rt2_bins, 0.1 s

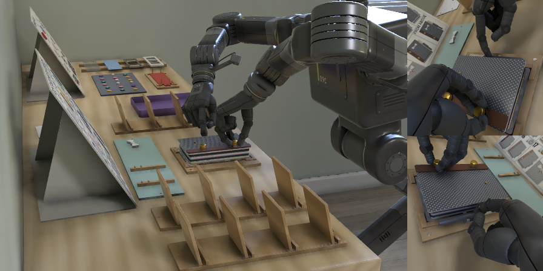R 380 -130 16, -21 24 -95, 69 72 3, 0, tips 32 78 94, 29 110 121, 5 40 64, -10 37 59, -22 38 55. L 372 34 49, 0 1 -100, -74 67 1, 7, tips 16 -34 124, 25 -56 126, 6 -56 125, -10 -41 57, -22 -41 52. Base. Camera 825 1296 531, -27 -90 -33, -96 29 0

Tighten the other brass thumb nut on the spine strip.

0 128 128 128 128 128 128 255 128 128 128 128 128 128 128 128 128 128 128 128 128 128 128 128 128 128 128 126 108 255 127 128 129 127 129 128 128 128 128 128 128 128 128 128 128 128 128 128
